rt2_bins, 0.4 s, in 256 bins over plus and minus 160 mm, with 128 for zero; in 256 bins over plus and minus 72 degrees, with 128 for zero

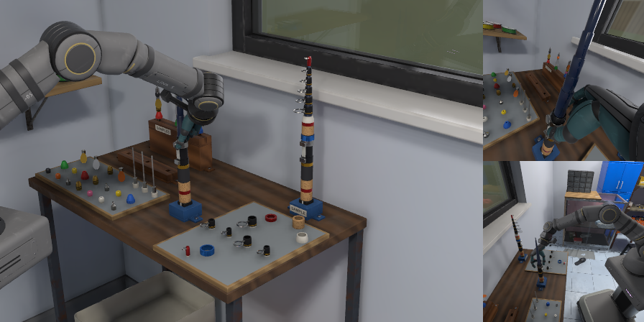R 594 -136 189, -7 49 -87, 99 15 0, 24, tips 13 14 104, 13 65 105, 6 37 62. Base. Camera -677 -905 748, 83 41 -38, 43 -90 -2

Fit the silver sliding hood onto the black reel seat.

0 128 128 128 128 128 127 203 128 132 128 128 124 128 128 128 128 128 128 128
